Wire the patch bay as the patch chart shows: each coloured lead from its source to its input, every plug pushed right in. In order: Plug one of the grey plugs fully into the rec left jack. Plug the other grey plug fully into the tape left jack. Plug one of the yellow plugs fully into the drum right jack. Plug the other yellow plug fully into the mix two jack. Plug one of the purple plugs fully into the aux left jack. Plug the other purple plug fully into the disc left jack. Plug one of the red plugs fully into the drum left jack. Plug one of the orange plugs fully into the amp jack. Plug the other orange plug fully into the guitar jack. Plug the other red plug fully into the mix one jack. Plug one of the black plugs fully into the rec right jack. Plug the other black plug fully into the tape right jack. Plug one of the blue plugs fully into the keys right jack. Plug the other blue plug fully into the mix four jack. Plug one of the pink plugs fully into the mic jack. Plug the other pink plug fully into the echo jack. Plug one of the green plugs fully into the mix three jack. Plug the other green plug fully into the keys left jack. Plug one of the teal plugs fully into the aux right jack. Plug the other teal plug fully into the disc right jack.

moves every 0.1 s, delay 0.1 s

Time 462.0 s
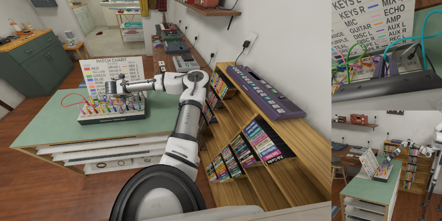C548 R434621392491573568599500512013e524560331

hold
hold
hold
hold
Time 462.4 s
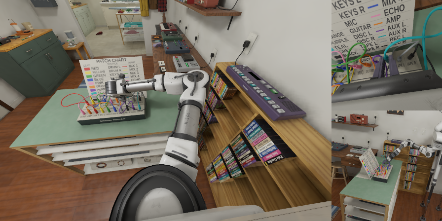C548 R434621392491573568599500512013e524560331

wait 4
R500501500
R499503501
R498505502
R499505502499500500500
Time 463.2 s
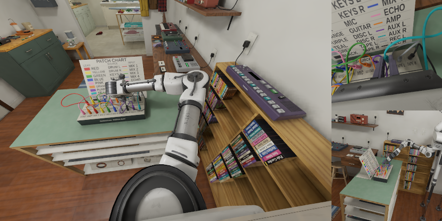C548 R434622393492573568599500512013e524561331

R500504502
R500503503
R500503503
R500503503
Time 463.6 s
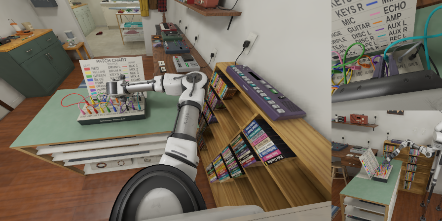C548 R434623394491574567599500512013e524561331

R500504502
R500505500
R500507499
R500507500
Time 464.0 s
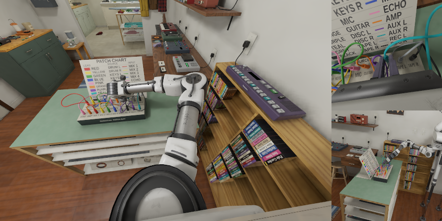C548 R434625394492574567599500512013e524562332

R500505500
R500507500
R500510501
R500512501
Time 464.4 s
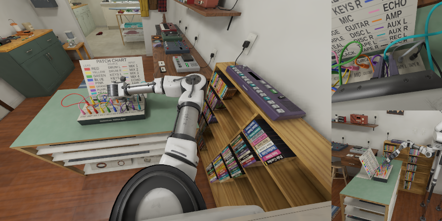C548 R434626394491573568599500512013e523564332

R500514501e498503501
R500516501
R500518501
R500521501
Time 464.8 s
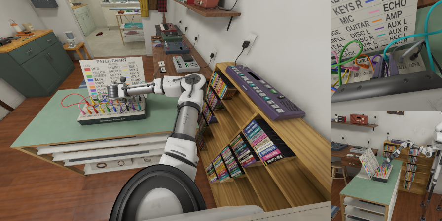C548 R433626395491571570599500512013e523564333

R500503501499500500500
R500501501498500500500
R499498501498500500500
R499498501
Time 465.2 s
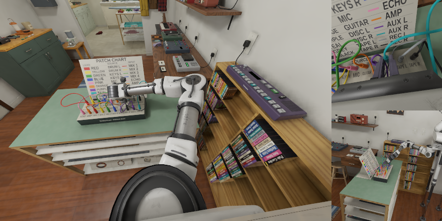C548 R434627393491572568599500512013e524564332

hold
hold
R500499501499500500500
R500500500
R500502500499500500500
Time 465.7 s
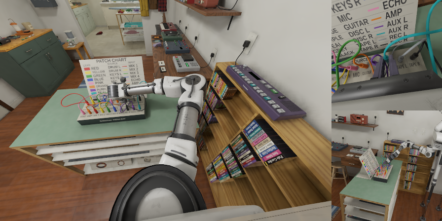C548 R434627394492573568599500512013e523564332

R500503499
R500505499
R500507499
R500508499
hold
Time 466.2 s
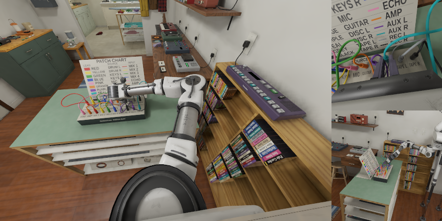C548 R434627394492572569599500512013e523565332

hold
R501506499
R501504499498500500510
R500503499498500500504
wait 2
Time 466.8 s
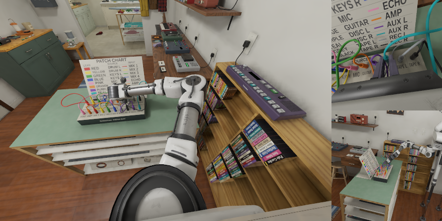C548 R434627394491572569599500512013e524565332

hold
hold
R501500500499500500500
R501498500498500500500
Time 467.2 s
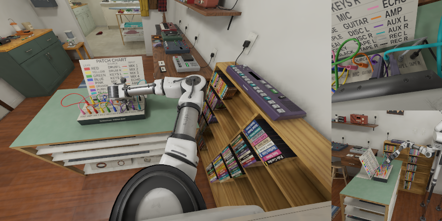C548 R434628393491573568599500512017e524565332

R500496500497500500500
hold
hold
R500500500
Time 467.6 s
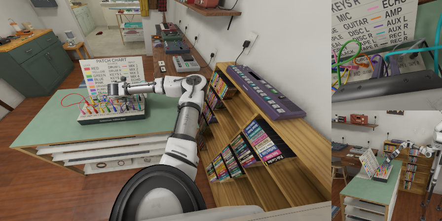C548 R434626393491575566599501512017e524564332

hold
hold
hold
hold
R500498502
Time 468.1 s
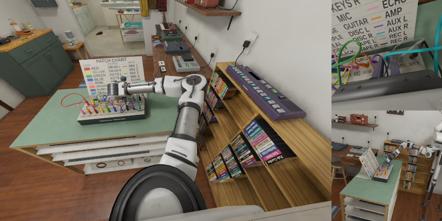C548 R434626393491575566599501512017e524564332

R501497504500500499483
hold
R500499501500500500500
hold
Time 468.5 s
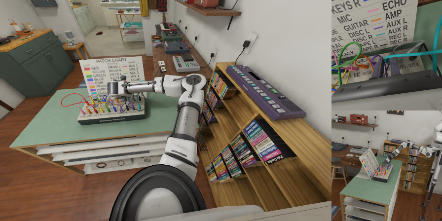C548 R434625394492575566599500512017e524564332

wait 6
R501501500
hold
hold
hold
R501503500
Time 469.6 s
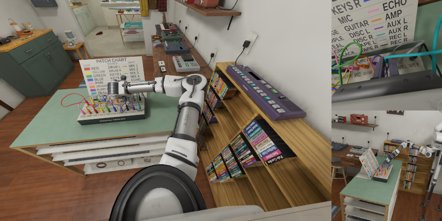C548 R434625394491575566599501513013e524564332

R501504500
R501505500
R501506500
R501507500
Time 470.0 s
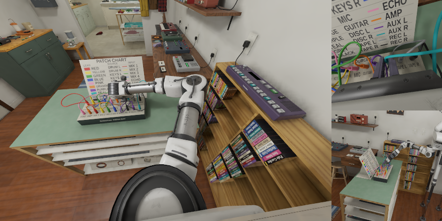C548 R434626394491574566599501513013e524565332

R501507501
R501506500
R501505500e499497500
Re499497500
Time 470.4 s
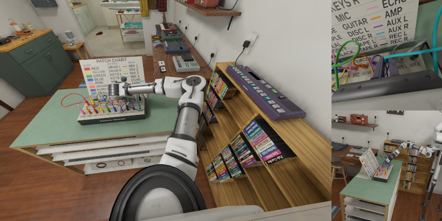C548 R434627394491574566599501513013e524565332

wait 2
R501505501
R501507501
R501509500
R501510500
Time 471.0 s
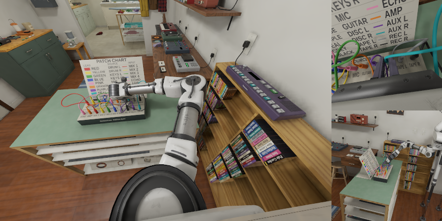C548 R434628394491574566599501513013e524565332

R501512501
R501513501
R501514501
R501513501
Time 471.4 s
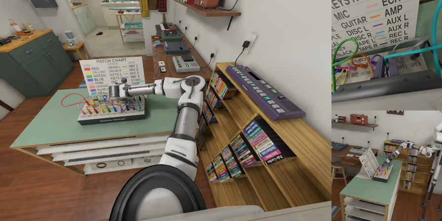C548 R434629394491574567599501513013e524566332

R501512500
R501513501
R501514501
hold
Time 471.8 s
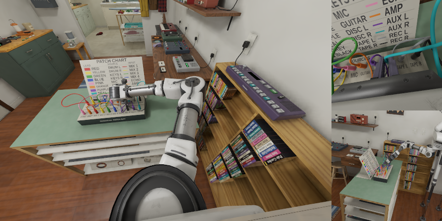C548 R434630395491574567599501513012e523567333

hold
R502513501498508499500
R502513501498515499500
R502513501498518499500e477505507
R502513501498517500500e478504506
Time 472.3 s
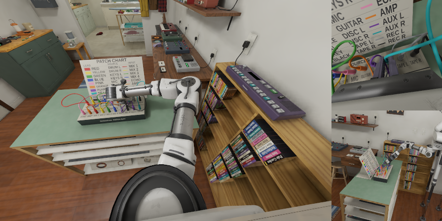C548 R434630395500574568600500500012e520568334

R502513501498511500500
hold
hold
hold
R501513501497486500500
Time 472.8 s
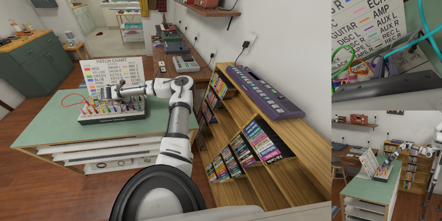C548 R434630395508573568599501487013e514568335

R500513501497473500500
R500513501497472500500e531501491
R501512500497478499500
R501512500498482499500
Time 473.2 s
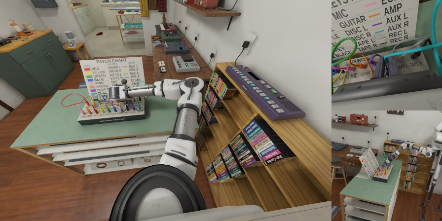C548 R433631395489574567599501516013e524567332

R501512500498485499500
R501512500498497499500
R502512501498510499500e487501505
R502512501497517499500e482501507
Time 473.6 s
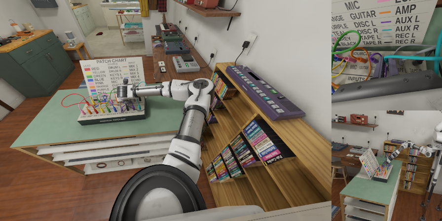C548 R433631395479573565595500531013e528567331

R502512501497517499500
R502512500498511499500
hold
hold
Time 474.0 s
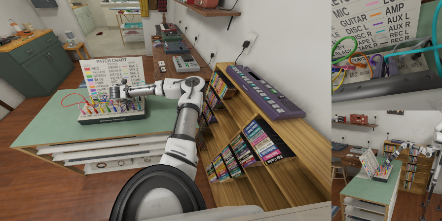C548 R434630395491573567599500514013e523567333

hold
hold
R502513501
R501514501
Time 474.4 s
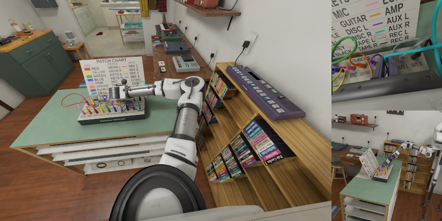C548 R434630395491573567599500513013e523567333

R501516501
R501517500
R501517501497501500500
hold
hold
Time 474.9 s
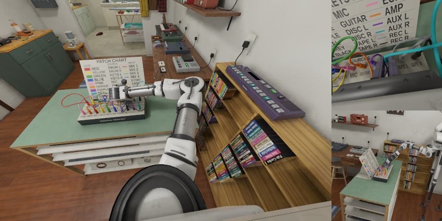C548 R433630395491573568599500513013e523567333

R501510501498500499500
R501503501500500499500
R501499501
R501497501
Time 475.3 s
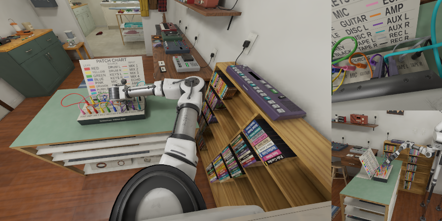C548 R434630394491573568599500513013e523567332

R501497501
R501497500500500500510
hold
R501498500
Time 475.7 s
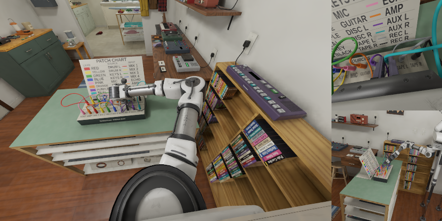C548 R434630394491573567599500513014e524567332

hold
hold
R500499499497500499500
R500495498492500498500e496491500
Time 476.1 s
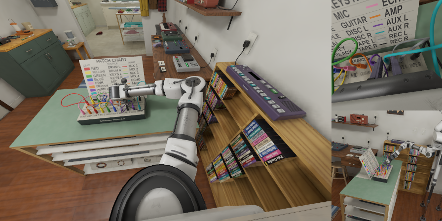C548 R434629394492574566599500513023e524566332

R501491496485500498500e494487500
R501488494479501497500
R501486493476501497500
R500486493477500497500
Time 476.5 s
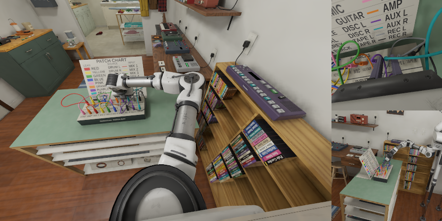C548 R434625392495588548599499512023e522562332

R500489494482499497500
R500493496488500498500
R500497498494500499500
R500499500498500500500
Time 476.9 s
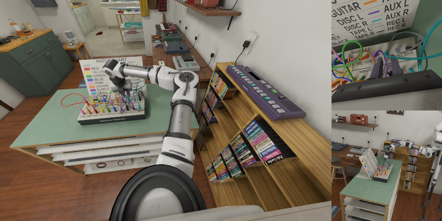C548 R435621390497596527599499513023e516562334

R500500500
hold
hold
hold
R500504501502500500497
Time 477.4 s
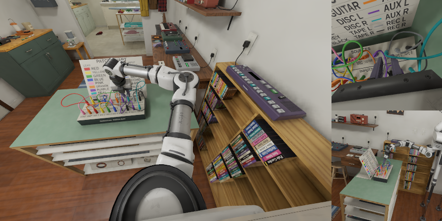C548 R435621390497597526599500513023e516562334

R500509503504500500500e503500499
R500514505505500501500e502502500
R499517507505500501500
R499517505504500501500
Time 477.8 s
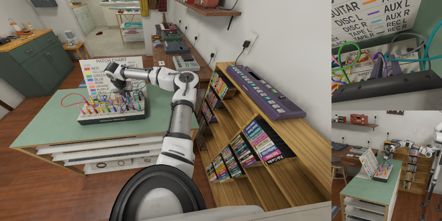C548 R435625392497595531599499513020e517562334

R499515504
R500511502
R501507502
R501504501
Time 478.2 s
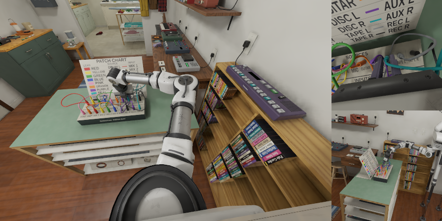C548 R434630393496594534599500513020e517566334

hold
hold
R500501500500500500480
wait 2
R501500501
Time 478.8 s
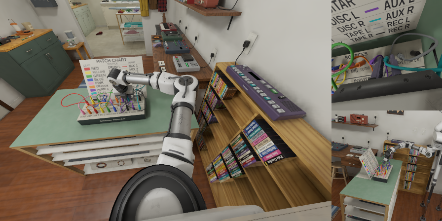C548 R434631393495594534599500513020e517566334

hold
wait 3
R501494501
R501487500
R501481500e500487498
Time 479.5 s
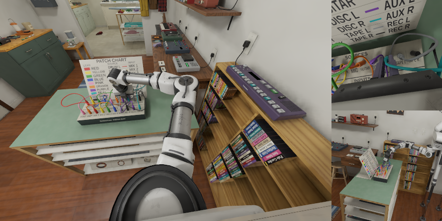C548 R434631393495594534599500513013e517566334

R501478500
R501485500
hold
R501501499
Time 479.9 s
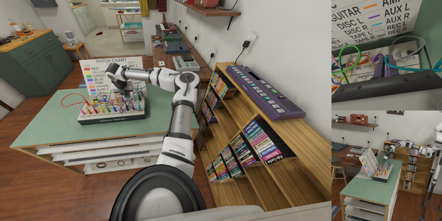C548 R435624393496594534599500513013e517562333

R505500497
R508500495
R509500494
R510500494
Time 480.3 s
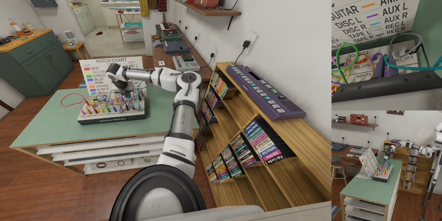C548 R436624392496594534599500513013e519562333

R509500494
R506500496
R502500499
R497500502
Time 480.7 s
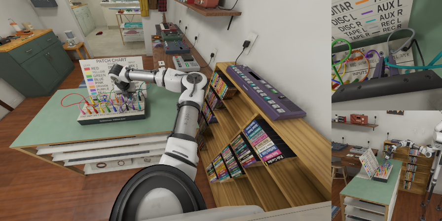C548 R440624390495594534599500513013e523562332

R493501504500500499500
R492501505
R494499504
R495496503
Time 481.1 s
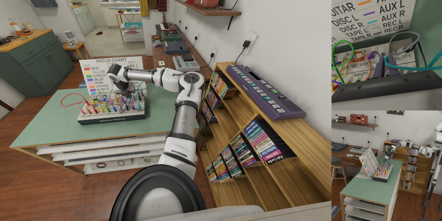C548 R438624391496594534599499513013e521562332

R496495503
R495496503
R493498504
R495499503
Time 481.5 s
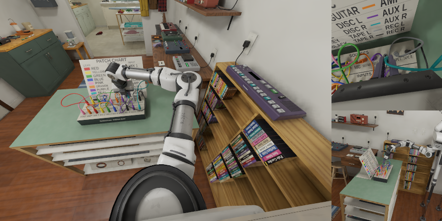C548 R435623392496594534599499513013e517562333

hold
hold
R498501501
R496503502
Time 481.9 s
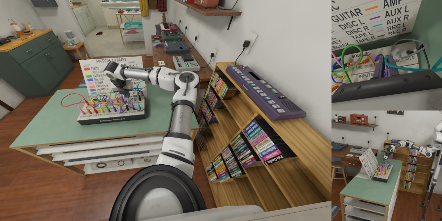C548 R434623393496594534599499513013e517562333

hold
hold
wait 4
R500501500
R502502499
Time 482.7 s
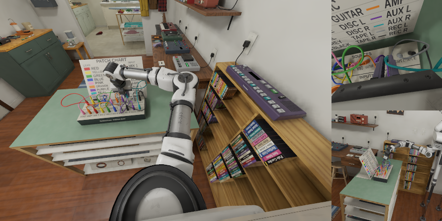C548 R433623394496594534599499513013e516563334

R503502498
R502502499e502497499
R501503499
R500503500
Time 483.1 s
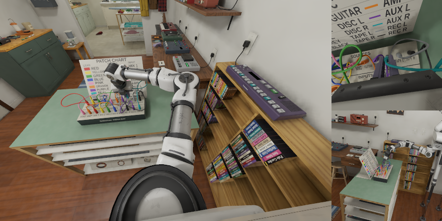C548 R434624393496594534599499513013e517563334

R500504500
R500505500
R500506500
R501507500
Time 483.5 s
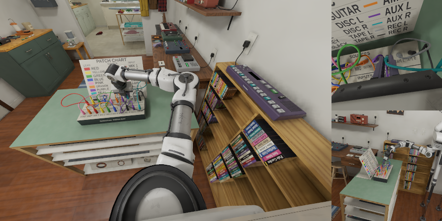C548 R434626393496594534599499513013e517563334

R501506500
R501507500
R501508500
R501510500
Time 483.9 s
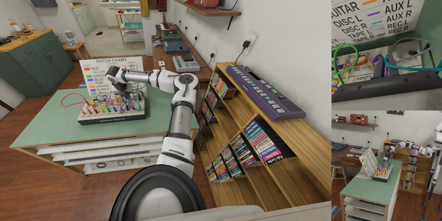C548 R434628393496594534599500513013e517565334

R501509500
R501509500
R501511501
R501513501
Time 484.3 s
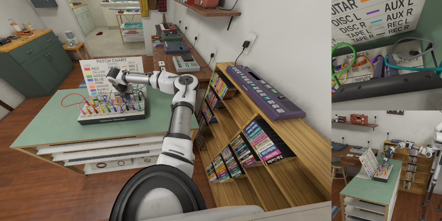C548 R434630393496594535599500513013e517566334

R501515501
R501513501
R501513501
R501514501
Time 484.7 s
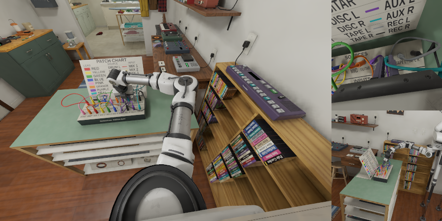C548 R434631393496594535599499513013e517567335

hold
hold
R501509501e499499500
R501505501500500499500
R501502501
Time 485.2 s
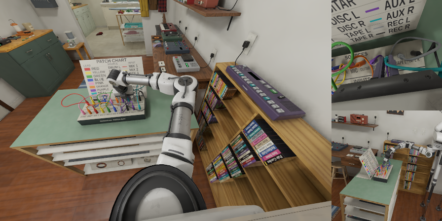C548 R434631393496594535599499513013e517567335

R501500501500500500510
hold
hold
hold
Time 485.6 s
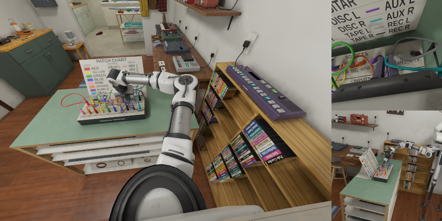C548 R434631393496594535599499514013e517566334

hold
hold
R500500500500501500500
R501498499499505500500
R501495497499509500500
